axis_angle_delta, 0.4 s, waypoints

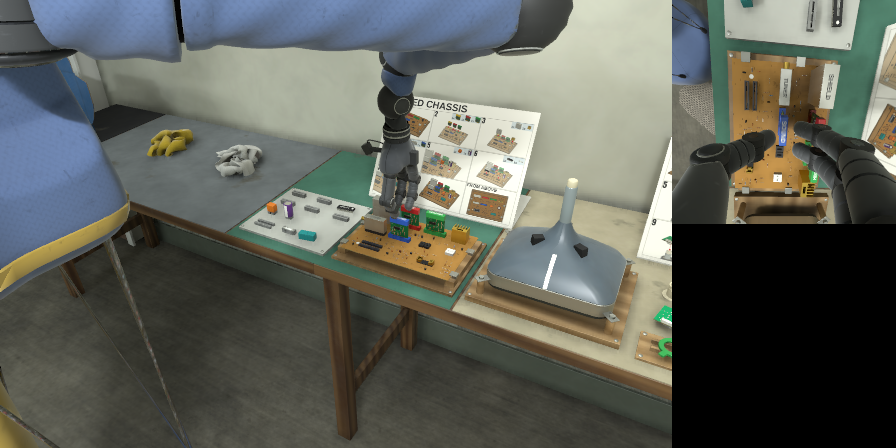R 774 -179 885, 5 1 -100, 98 18 5, 22, tips 0 -22 176, 15 22 178, -15 22 178. Base. Camera -98 -829 1520, 60 60 -53, 67 -74 -6

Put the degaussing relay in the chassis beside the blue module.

position: -3.4 15.2 2.0; rotation: 0.04 -1.00 0.01 3.4; gripper: 2.4; thumb: 0.0 -0.2 0.0; index: 0.0 0.1 0.0; middle: 0.0 0.0 0.0
base: 0.0 0.0 0.0
